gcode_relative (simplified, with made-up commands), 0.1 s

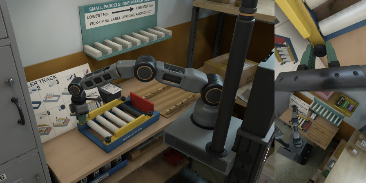R 581 340 79, 0 0 -100, -93 36 0, 28. Base. Camera -284 970 852, 54 -67 -51, -78 -63 1

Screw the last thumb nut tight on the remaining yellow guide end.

G91 G1 X0.0 Y0.0 Z0.0 A0.0 B0.0 C-5.1 S42.7
